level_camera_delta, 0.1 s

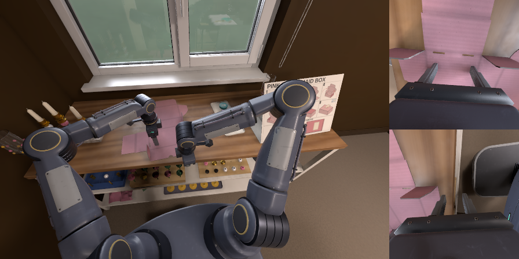R -35 594 318, -3 99 12, 23 13 -97, 40. L -206 611 461, 0 100 0, -23 0 97, 80. Base. Head -14 50. Camera 625, 0 77 64, 100 0 0

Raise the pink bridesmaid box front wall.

R514501508505500501503 L500514500500500500500 B500500500
